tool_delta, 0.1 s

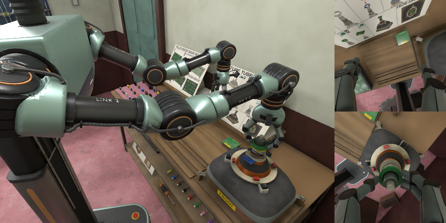R 297 469 492, 0 100 0, 93 0 -38, 45, tips 0 -32 145, 12 30 146, -12 31 146. L 236 490 827, 0 100 0, 14 0 -99, 126, tips 0 75 145, 12 -74 147, -12 -74 147. Base. Camera 760, -2 56 83, 100 4 0

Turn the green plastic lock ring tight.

R501501500500501559485t500519494i500484496m500485496 L500500500 B500500500
